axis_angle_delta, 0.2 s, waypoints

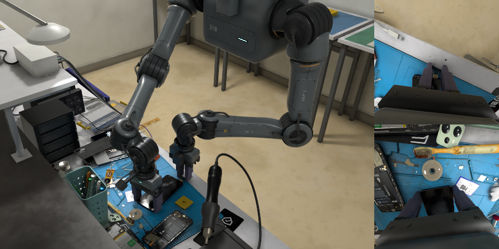R 488 71 17, 0 0 -100, 23 -97 0, 75. L 315 48 17, 0 0 -100, -23 97 0, 24. Base. Camera 946 801 910, -53 -63 -57, -76 64 1

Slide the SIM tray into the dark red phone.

right position: 0.0 0.0 0.0; rotation: 0.24 0.95 0.18 0.1; gripper: 6.6
left position: -1.3 -0.2 -0.1; rotation: -0.57 0.82 0.09 0.1
base: 0.0 0.0 0.0
